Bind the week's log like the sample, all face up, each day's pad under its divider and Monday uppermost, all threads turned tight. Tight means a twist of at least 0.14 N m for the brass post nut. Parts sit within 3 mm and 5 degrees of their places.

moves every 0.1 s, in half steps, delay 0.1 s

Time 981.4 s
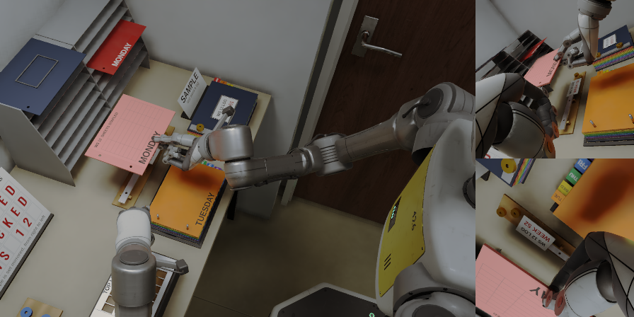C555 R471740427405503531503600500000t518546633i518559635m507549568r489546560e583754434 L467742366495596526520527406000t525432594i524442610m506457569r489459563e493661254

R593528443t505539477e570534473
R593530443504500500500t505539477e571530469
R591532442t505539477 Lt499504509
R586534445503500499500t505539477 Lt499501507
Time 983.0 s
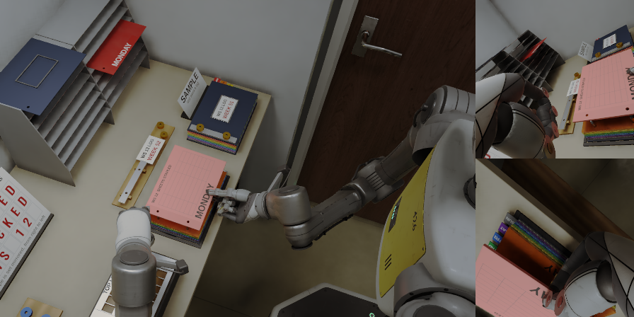C555 R504763405405503531505600504000t518546633i518559635m507549568r489546560e618766423 L467742366495596526520527406000t525432594i524442610m506457569r489459563e492662254

R500498496512502488500t504539477 Lt499503510
R499502497t504539477 Lt498505510
R501506498t504539477 Lt499501509
R502510501t504539477
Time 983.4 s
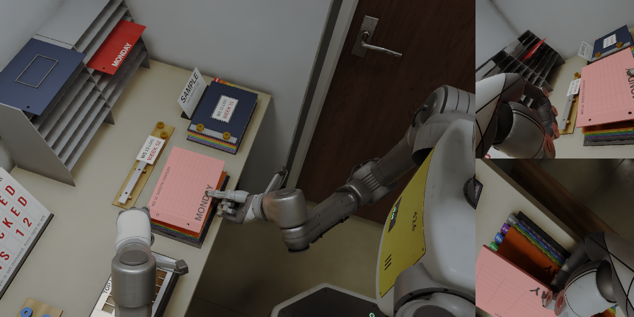C555 R503764405405507532511599509000t518546633i518559635m507549568r489546560e614766422 L467742366495596526520527406000t525433594i524442610m506457569r489459563e492662254

R504512502t504539477 Lt499501507
R504516502t504539477 Lt499502508
R502514501t504539477 Lt498505510
R502508501t504539477
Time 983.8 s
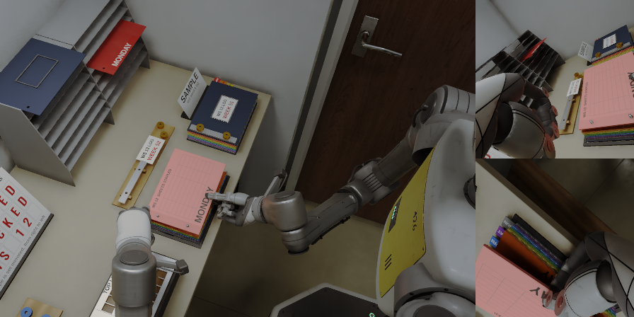C555 R504767405406507532511599509000t518546633i518559635m507549568r489546560e616766422 L467742366495596526520527406000t525433594i524442610m506457569r489459563e493662254

R502502501t504539477
Rt504539477
Rt505539477
R502500501499500497500t503527487i506471485 Lt499500509
R502500501492500492500t500507498i501493498 Lt499501510
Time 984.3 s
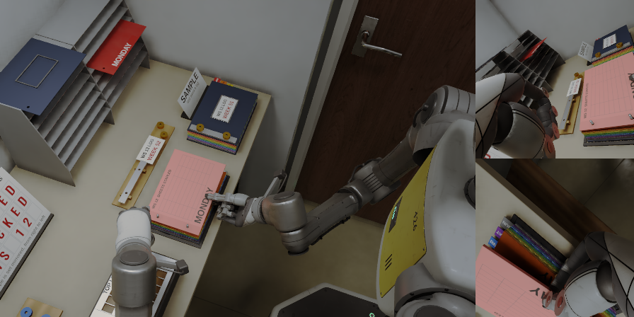C555 R504767405406507532511599509000t518545634i518558635m507549568r489546560e616766422 L467742366495596526520527406000t525433594i524442610m506457569r489459563e492662254

R502498501485500485500t500500499i500501500 Lt499500507
R502496501482502482500t500501499
R502496501482502482500t500501499i500502500e469496502
R507498499483500482500t500501500i500502500e469494517
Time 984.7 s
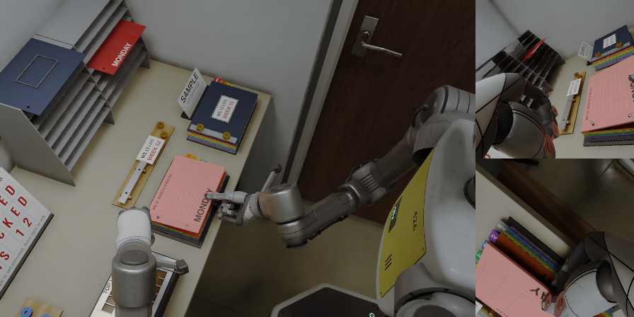C555 R504767405407519531520598500000t517542634i518559635m507549568r489546560e613766421 L467742366495596526520527406000t525432594i524442610m506457569r489459563e492662254

R514496497485500485500t500500499i500502500
R528494494489500489500i500502500
R538482492
R531448493502500505500i500501499
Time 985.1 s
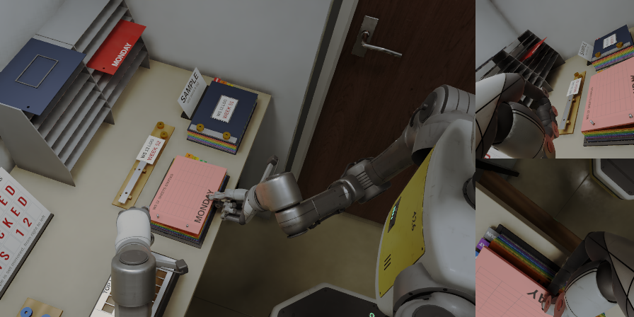C555 R506768404410532529530595490000t517542633i518562635m507549568r489546560e610765422 L467742366495596526520527406000t525432594i524442610m506457569r489459563e493662254

R512422507504502510500t500498501m500500502r500499502 Lt499502508
R484424539504502510500t499497501i499500500m500501504r500499505 Lt498505510
R460440570503500508500m500500505r500499506e457484536
R445454592502500505500m500498508r500499506e459478548 Lt499501509
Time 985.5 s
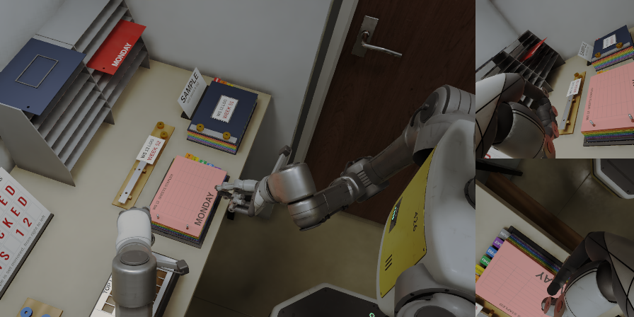C555 R508753408408526529525596492000t517540634i517563635m507549571r489545563e604763426 L467742366495596526520527406000t525433594i524442610m506457569r489459563e493662254

R439464600m500498506r500499505e460474555 Lt499502510
R437466606500502504500m500500504r500499505e460470559 Lt499501507
R437466606m500500502e460468559 Lt499501508
R437466606501500503500m500500502e461464558 Lt499504509
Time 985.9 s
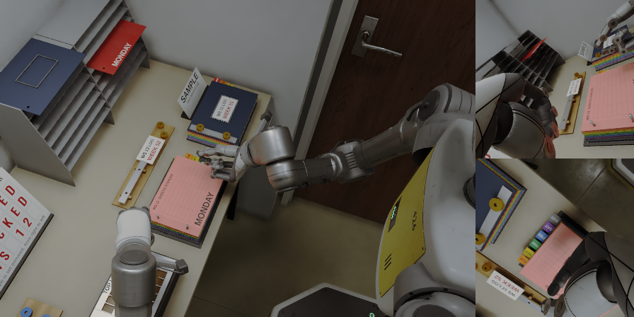C555 R494746429408524530523597492000t517539634i517562635m507547577r489544570e596757438 L467742366495596526520527406000t525432594i524442610m506457569r489459563e493662254

R437468606501500503500e462462556 Lt499501509
R437468606501500503500m500500502e463458554 Lt499502507
R438468604501500503500e462456551 Lt498504510
R438470604501500503500e463454547 Lt499502507
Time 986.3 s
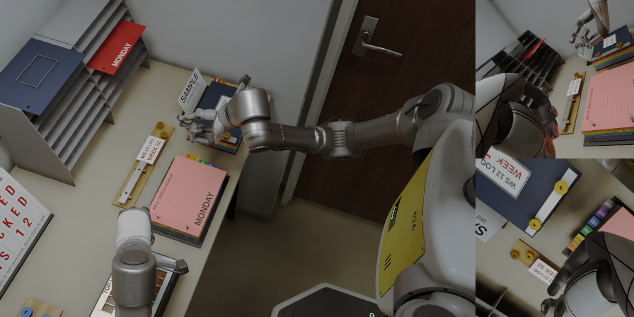C555 R481739451407523530522597493000t517539634i517562635m507547580r489544571e588749449 L467742366495596526520527406000t525432594i524442610m506457569r489459563e493661254

R438472602501500503500e462454545 Lt499500509
R442476599e462454539
R444482594501500503500e463456532
R448486589e465458527 Lt499502508
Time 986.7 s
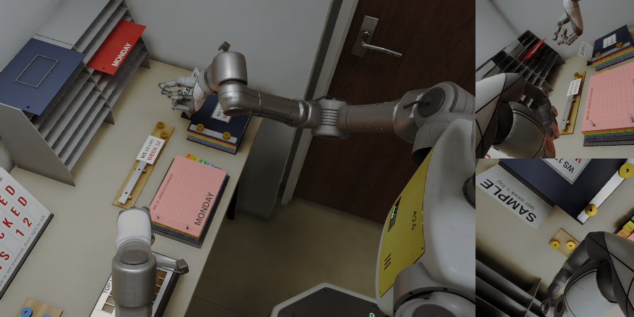C555 R469734470407522530521598493000t517539634i517562635m507547580r489544571e583742456 L467742366495596526520527406000t525432594i524441610m506457569r489459563e493662254

R452492584
R453496578
R457498573e472444536 Lt499502510
R467500560e478450532
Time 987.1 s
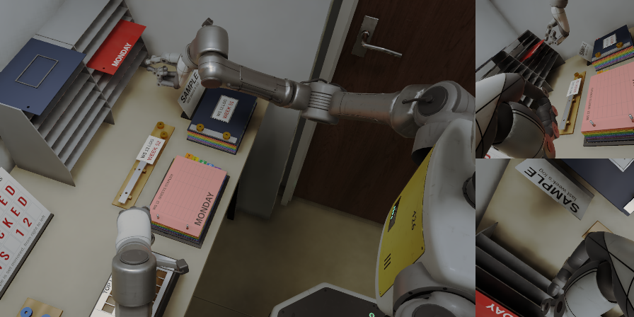C555 R456732490407521529520598493000t517539634i517562635m507547580r489544571e575729464 L467742366495596526520527406000t525433594i524442610m506457569r489459563e493661254

R480500544
R492500520
hold
hold
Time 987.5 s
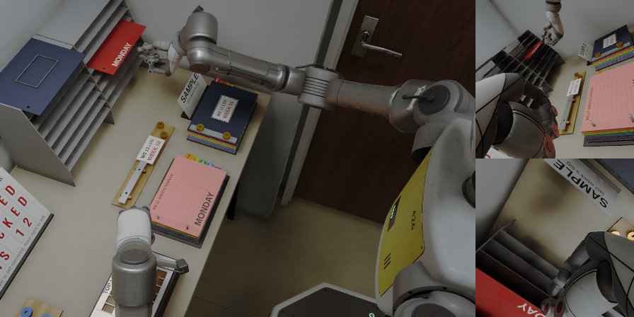C555 R452732498407521530520598493000t517539634i517562635m507547580r489544571e573725466 L467742366495596526520527406000t525432595i524442610m506457569r489459563e493661254

hold
hold
R501500498
R499500497 Lt499504509
Lt499501507
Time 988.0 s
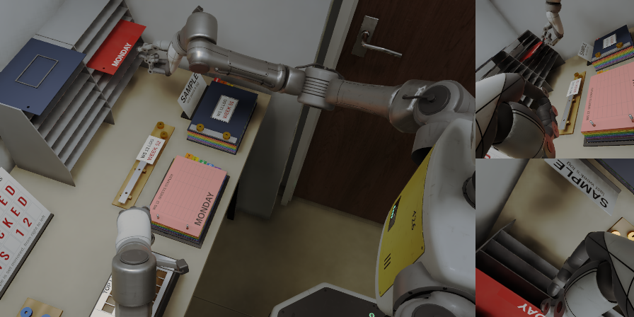C555 R452733498407521530520598494000t517539634i517562635m507547580r489544571e573725466 L467742366495596526520527406000t525432595i524442610m506457569r489459563e493661254

Lt499501506
Lt499502508
Lt499502507
R499498502 Lt498505511
R488498508500502500500 Lt499501509
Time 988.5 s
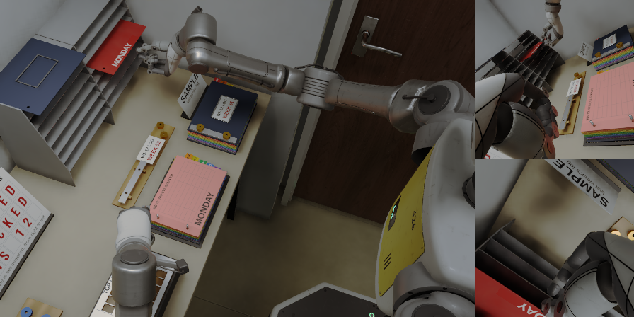C555 R452733497407521530520598494000t517539634i517562635m507547580r489544571e573725466 L467742366495596526520527406000t525432594i524442610m506457569r489459563e493661254

R478498512 Lt499501507
R476498512
R479496509 Lt499501509
R482496508 Lt499504509
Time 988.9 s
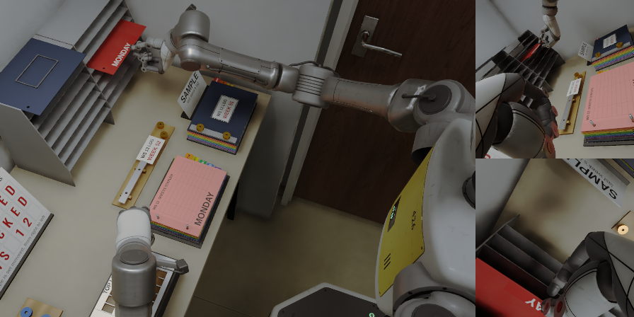C555 R446733500407521530520598493000t517539634i517562635m507547580r489544571e568722465 L467742366495596526520527406000t525432594i524442610m506457569r489459563e493661254

R482496506 Lt499501509
R485498505 Lt499502508
R488496502 Lt498504510
R496498500 Lt499501508
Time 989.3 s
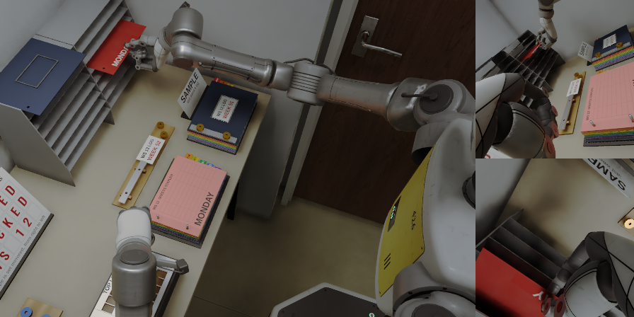C555 R443733502407521530520598493000t517539634i517562635m507547580r489544571e565720465 L467742366495596526520527406000t525432594i524442610m506457569r489459563e493661254

Lt499502508
Lt499503509
Lt499501507
Lt499500509
Lt499501507
R503496499 Lt499501510
Lt499502509
Lt498504511
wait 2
Rt500501500i500499500
Rt500503501i500496501
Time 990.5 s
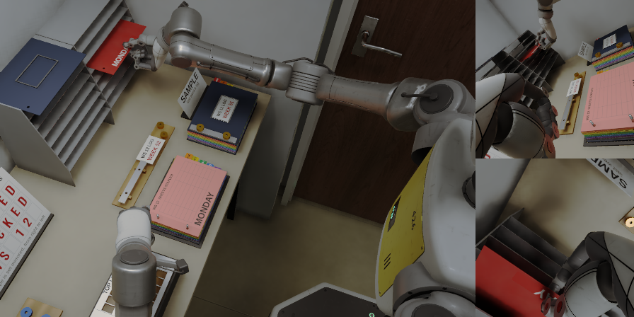C555 R443732502407521530520598493000t517539634i517562635m507547580r489544571e564719465 L467742366495596526520527406000t525433594i524442610m506457569r489459563e493661254

hold
Rt501504500i501495500
Ri501495499
Rt502514495i503484494m500500498r500500499
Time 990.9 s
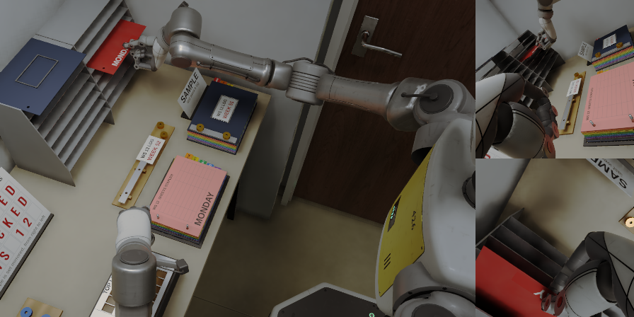C555 R443732502407521530520598493000t517543635i518558636m507547580r489544571e564719465 L467742366495596526520527406000t525433594i524442610m506457569r489459563e493661254

Rt503530486i506468484m500500496r500500497
Rt506543474i509457471
Rt506542475m500500497r500500497
R507498499501500503500t506541475m500500497r500500497
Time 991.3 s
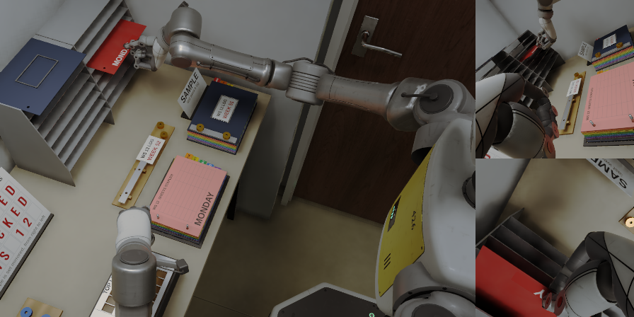C555 R443732502407521530520598493000t518545634i518556636m507547577r489544568e564719465 L467742366495596526520527406000t525432594i524442610m506457569r489459563e493661254

R520496493502500505500t505540476m500500497r500500497e520508510
R540496486503500508500t505540476m500500497r500500497e544516525
R564494481503500508500t505540476m500500497r500501497
R582494473501500507500t505540476m500500497r500501497
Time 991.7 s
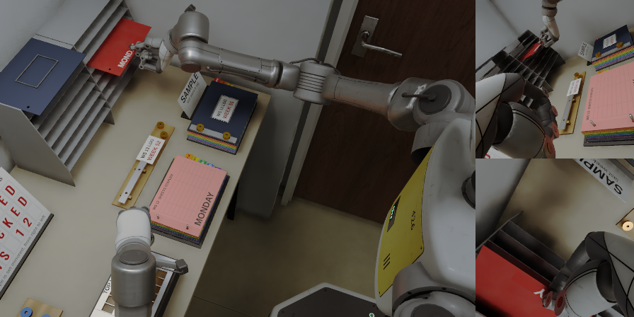C555 R448732500406517531516599495000t518546633i518556636m507547573r489544565e570721467 L467742366495596526520527406000t525432594i524442610m506457569r489459563e493661254

R593490469t505540476m500500497r500501497
R598490467501500503500t505540476m500500497r500501497e582538512
R601492466t505540476m500501497e581536508 Lt499501507
R598496462t505540476r500501499e578532504 Lt498504510
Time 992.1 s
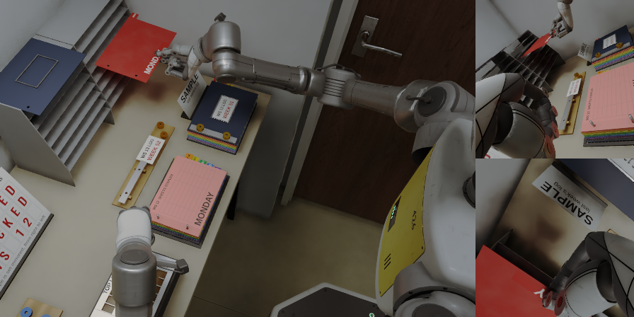C555 R467731493406514531513599496000t518546633i518556636m507547569r489545561e587729472 L467742366495596526520527406000t525432594i524442610m506457569r489459563e493661253

R587500452t505540476e567528500 Lt499501508
R571508438t505540476e552530489 Lt499502508
R554514423502500501500t505540476e533534477 Lt499501508
R539520410t505540476e517536468 Lt499502508
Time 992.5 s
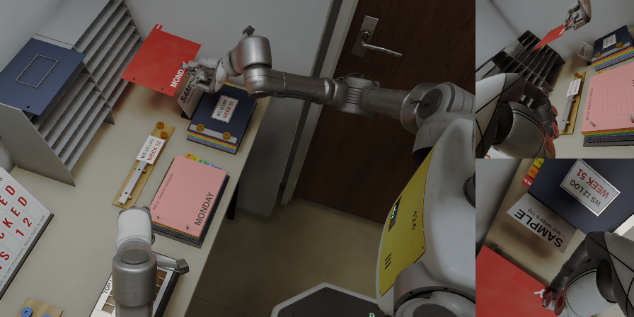C555 R484732482406514531513599496000t518546633i518556636m507548568r489546561e602736471 L467742366495596526520527406000t525433593i524442610m506457569r489459563e493662254

R530524402t505540476e505540461
R525524398503498499500t505540476e497540455 Lt499502511
R526526396t505540476e494540452
R526524396t505540476e495536450
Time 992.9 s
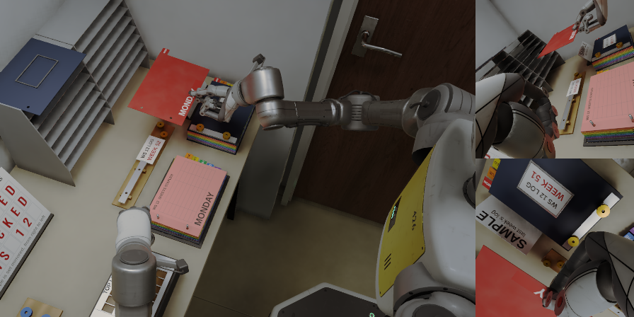C555 R490737461406514531514599498000t518546633i518556636m507548568r489546561e605744464 L467742366495596526520527406000t525433594i524442610m506457569r489459563e493662254

R525524398502500501500t505540476e494536448
R525526398t505540476e492534445
R527528399503500499500t505540476e491534444
R526524400t505540476e490532442
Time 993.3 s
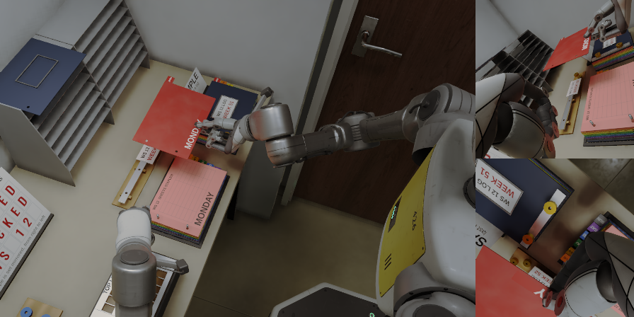C555 R495743440406513532514599499000t518546633i518556636m507548568r489546561e604752453 L467742366495596526520527406000t525432594i524441610m506457569r489459563e493662254

R524524400t505539476e495536424
R524526400t505539476e498534421
R526526400503500499500t505539476e499528430
R525526409t505539477e498522441
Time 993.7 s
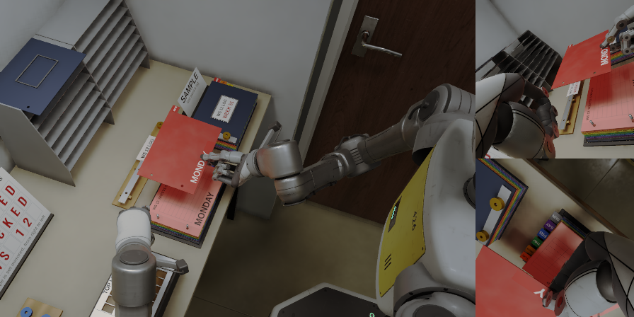C555 R501749416406514532514599500000t518546633i518556636m507548568r489546561e604761435 L467742366495596526520527406000t525432594i524442610m506457569r489459563e493662254

R518532430t505539477
R512540455t505539477
R509542478t505539477
R506542492t505539477 Lt499501506
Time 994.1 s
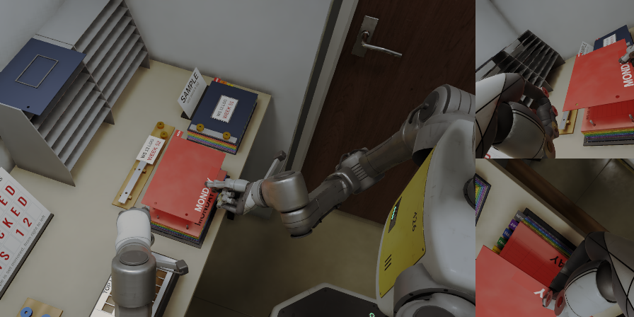C555 R503757405406513532515599501000t518546633i518556636m507548568r489546561e606763428 L467742366495596526520527406000t525432594i524442610m506457569r489459563e493662254

R503538499t505539477i509457471 Lt499501507
R502528501t505539477 Lt499502508
R504514502t505539477 Lt499502507
Rt505539477 Lt498505510
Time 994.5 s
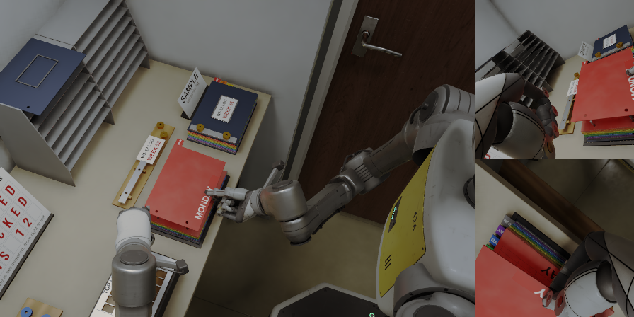C555 R503763405406514532515599501000t518546633i518556636m507548568r489546561e609763429 L467742366495596526520527406000t525432594i524442610m506457569r489459563e493662254

Rt505539477i510457470 Lt499501509
Rt505539477 Lt499502508
Rt505539477 Lt498504510
Rt505539477 Lt499502508
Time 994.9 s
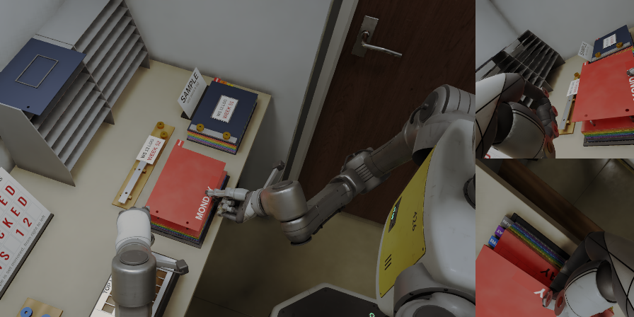C555 R504763405406514532515599501000t518546633i518556635m507548568r489546561e609763429 L467742366495596526520527406000t525432594i524442610m506457569r489459563e493662254

R501498503t505539477 Lt498504510
Rt505539477 Lt499501508
Rt505539477 Lt498504510
Rt505539477 Lt499501508
Rt505539477 Lt498504510
Rt505539477 Lt499501508
R503498499506500492500t505539477 Lt499502508
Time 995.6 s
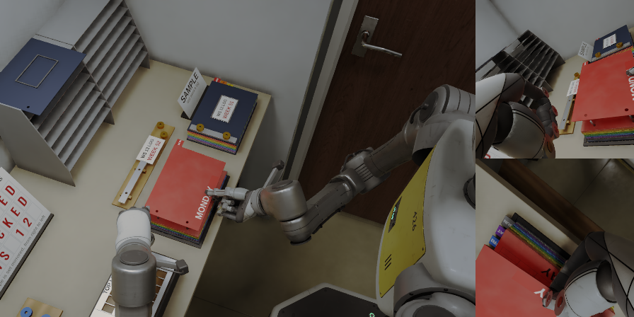C555 R503763405406514532515599501000t518546633i518556635m507548568r489546561e609763429 L467742366495596526520527406000t525433594i524442610m506457569r489459563e493662254

R503498497514502482500t505539477
R502502496513502484500t505539477 Lt499502510
R500508500t505539477 Lt498504511
R501512503t505539477
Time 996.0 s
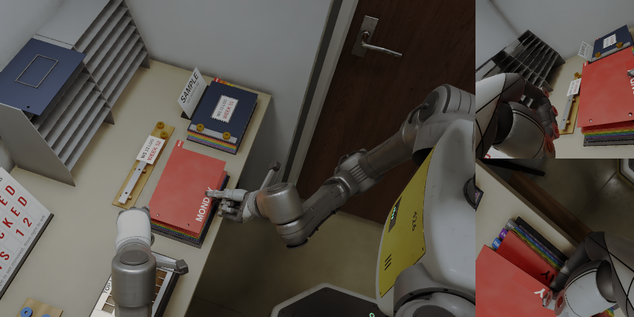C555 R503764404408520534524597508000t518546633i518556635m507548568r489546561e605763427 L467742366495596526520527406000t525433594i524442610m506457569r489459563e493662254

R504514502t505539477
R504512502t505539477
R502506501t505538477
Rt505538477
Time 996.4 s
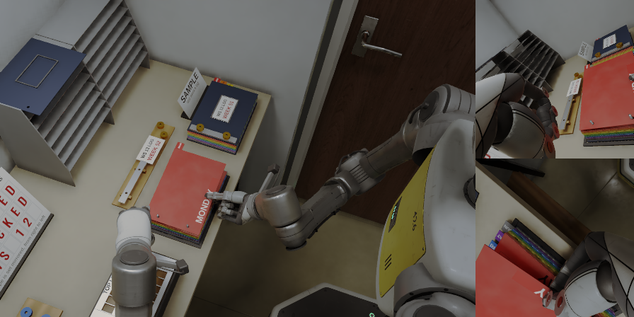C555 R504767405408520534524597508000t518546633i518556635m507548568r489546561e606763428 L467742366495596526520527406000t525433594i524442610m506457569r489459563e493662254

Rt505538477
Rt504535480i509460474
R502498501493500497500t502517493i504480491e501502492
R502496501483500495500t500499500i500501500e503504488
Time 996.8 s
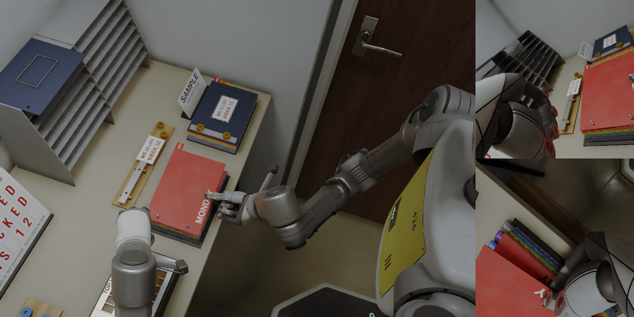C555 R503767405408521534524597507000t518546633i518556635m507548568r489546561e605763428 L467742366495596526520527406000t525433594i524442610m506457569r489459563e493662254

R506496500477500493500
R511498500477500493500i500501500
R523496497483500493500t500500499
R537492489492500494500t500499499i500501499 Lt499500509
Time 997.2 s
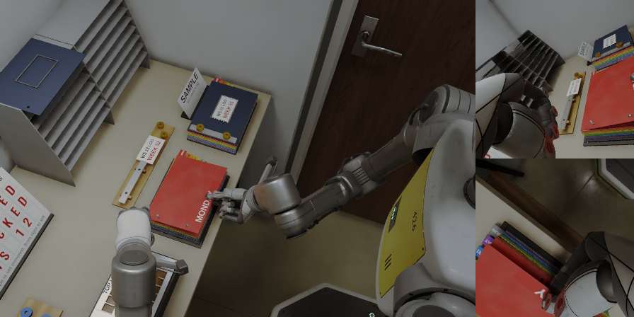C555 R506767404410531529530595491000t517543634i518559636m507548568r489546561e608764425 L467742366495596526520527406000t525433594i524442610m506457569r489459563e493662254

R534464490499500502500t500497499i500503499 Lt499501509
R519426497502500510500e483498495
R482410512504500512500t499497501m500499505r500498505e447490498
R443416528502500510500r500499506e418482505 Lt499504509
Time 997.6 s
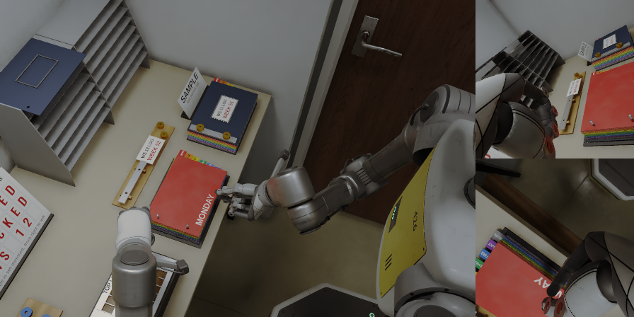C555 R508754404408527529526596492000t517540633i518561635m507548569r489546561e605764424 L467742366494596526520527406000t525432594i524442610m506457569r489459563e493662254

R413426542m500499509r500499506e399470514 Lt499502507
R402432548503500503500r500499506e395462517 Lt499502508
R398432549m499501504e399456519 Lt499503509
R400432549501502503500m499500502r500499504e403450520 Lt499501508
